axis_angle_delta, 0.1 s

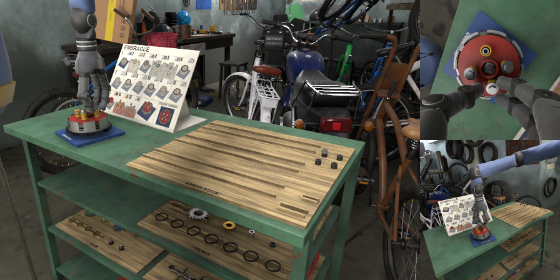R 748 121 107, 1 0 -100, 100 1 1, 18, tips 0 -21 177, 15 20 178, -15 20 178. Base. Camera -170 -511 403, 90 24 -37, 25 -97 0

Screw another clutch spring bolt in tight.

position: 0.0 0.0 0.1; gripper: 1.9; thumb: 0.0 0.0 0.0; index: 0.0 0.1 0.0; middle: 0.0 0.0 0.0
base: 0.0 0.0 0.0
